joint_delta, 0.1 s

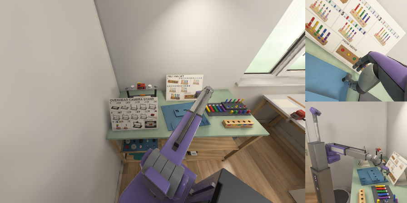R joints 85 85 293 25 -56 -44, 205 -843 910, 1 0 -100, 65 -76 0, 34, tips 15 23 122, 24 72 123, 6 72 123, -9 31 78, -18 32 70. Torso joints 683. Base. Head -49 44. Camera 9 106 1668, 48 -54 -69, -75 -66 0

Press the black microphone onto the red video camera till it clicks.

R499497500499504499500t500500500i500500500m500500500r500500499l500500501 B500500500
